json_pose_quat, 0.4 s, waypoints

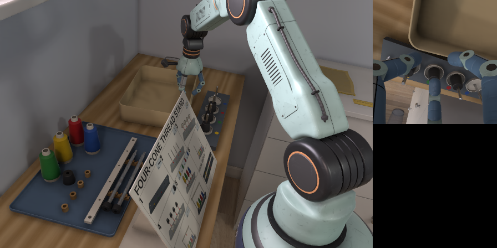R 360 -488 157, 0 -1 -100, -15 -99 1, 40, tips 0 -28 147, 24 14 147, -24 14 146. Base. Camera 185 462 751, 13 -78 -61, -96 -24 10
{"arm": {"position": [0.360, -0.488, 0.157], "rotation": [0.003, 0.997, -0.076, 0.000], "gripper": 0.040, "thumb": [0.000, -0.028, 0.147], "index": [0.024, 0.014, 0.147], "middle": [-0.024, 0.014, 0.146]}, "base": [0.000, 0.000, 0.000]}

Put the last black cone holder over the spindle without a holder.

{"arm": {"position": [0.430, -0.393, 0.147], "rotation": [0.003, 0.987, 0.159, 0.002], "index": [0.025, 0.014, 0.147], "middle": [-0.025, 0.014, 0.147]}}
